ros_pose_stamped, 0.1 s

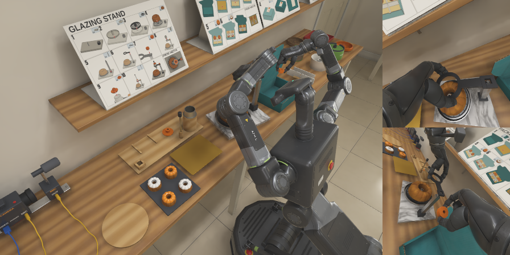R 390 -371 279, 19 17 -97, 72 64 26, 14, tips 20 26 124, 21 65 126, 6 45 63, -11 43 56, -22 41 51. L 483 -182 252, 2 -23 -97, -100 -8 0, 73, tips 15 -4 125, 24 -92 125, 6 -93 125, -10 -42 56, -22 -42 51. Base. Camera -46 829 987, 48 -54 -69, -75 -67 0
right_pose: {position: {x: 0.3897, y: -0.3706, z: 0.2788}, orientation: {x: 0.407, y: 0.904, z: 0.120, w: 0.053}}
right_gripper: {position: 0.0142}
right_thumb: {thumb_x: 0.0199, thumb_y: 0.0260, thumb_z: 0.1242}
right_index: {index_x: 0.0210, index_y: 0.0654, index_z: 0.1256}
right_middle: {middle_x: 0.0065, middle_y: 0.0449, middle_z: 0.0625}
right_ring: {ring_x: -0.0105, ring_y: 0.0428, ring_z: 0.0557}
right_little: {little_x: -0.0220, little_y: 0.0414, little_z: 0.0510}
left_pose: {position: {x: 0.4833, y: -0.1818, z: 0.2518}, orientation: {x: 0.731, y: -0.672, z: 0.085, w: 0.080}}
left_gripper: {position: 0.0731}
left_thumb: {thumb_x: 0.0150, thumb_y: -0.0044, thumb_z: 0.1247}
left_index: {index_x: 0.0241, index_y: -0.0924, index_z: 0.1254}
left_middle: {middle_x: 0.0062, middle_y: -0.0927, middle_z: 0.1253}
left_ring: {ring_x: -0.0103, ring_y: -0.0421, ring_z: 0.0563}
left_little: {little_x: -0.0220, little_y: -0.0420, little_z: 0.0511}
base: {forward: 0.0000, left: 0.0000, turn_left: 0.000}

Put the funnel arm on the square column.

right_pose: {position: {x: 0.3899, y: -0.3705, z: 0.2789}, orientation: {x: 0.407, y: 0.904, z: 0.120, w: 0.053}}
right_gripper: {position: 0.0000}
right_thumb: {thumb_x: 0.0225, thumb_y: 0.0512, thumb_z: 0.1161}
right_index: {index_x: 0.0199, index_y: 0.0399, index_z: 0.1152}
right_middle: {middle_x: 0.0065, middle_y: 0.0450, middle_z: 0.0624}
right_ring: {ring_x: -0.0108, ring_y: 0.0431, ring_z: 0.0553}
right_little: {little_x: -0.0214, little_y: 0.0408, little_z: 0.0514}
left_pose: {position: {x: 0.4831, y: -0.1815, z: 0.2455}, orientation: {x: 0.731, y: -0.672, z: 0.085, w: 0.080}}
left_gripper: {position: 0.0585}
left_thumb: {thumb_x: 0.0170, thumb_y: -0.0358, thumb_z: 0.1213}
left_index: {index_x: 0.0231, index_y: -0.0751, index_z: 0.1253}
left_middle: {middle_x: 0.0064, middle_y: -0.0790, middle_z: 0.1244}
left_ring: {ring_x: -0.0105, ring_y: -0.0423, ring_z: 0.0562}
left_little: {little_x: -0.0215, little_y: -0.0420, little_z: 0.0509}
base: {forward: 0.0000, left: -0.0002, turn_left: 0.000}
